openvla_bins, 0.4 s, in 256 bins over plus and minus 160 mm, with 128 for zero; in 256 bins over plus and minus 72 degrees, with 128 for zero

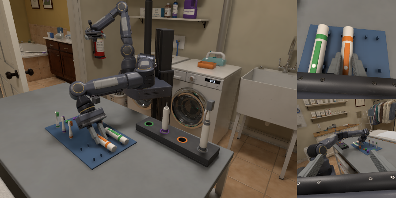R -368 -434 1399, 41 44 -80, -91 21 -35, 110. L -192 164 805, 45 89 -8, -67 28 -69, 26. Base. Camera 502, 3 -92 -40

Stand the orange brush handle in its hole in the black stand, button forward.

128 128 128 128 128 128 255 158 86 110 118 111 142 1 128 128 128
